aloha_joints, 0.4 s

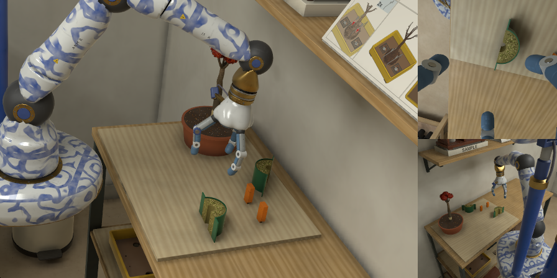R joints -4 25 -4 90 -2 75 -4, 501 -7 227, -16 -6 -98, 98 8 -17, 95, tips 0 -56 147, 48 28 147, -48 28 147. Torso joints 585. Base. Camera 440 -1360 1071, 2 86 -51, 99 6 14
[-0.075, 0.430, -0.076, 1.571, -0.033, 1.306, -0.068, 0.67, 0.000, -0.056, 0.147, 0.048, 0.028, 0.147, -0.048, 0.028, 0.147, 0.585, 0.000, 0.000, 0.000]

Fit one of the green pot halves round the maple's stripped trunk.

[-0.175, 0.673, -0.159, 1.428, 0.021, 1.261, 0.437, 0.68, 0.000, -0.056, 0.147, 0.049, 0.028, 0.147, -0.049, 0.028, 0.147, 0.585, 0.000, 0.000, 0.000]
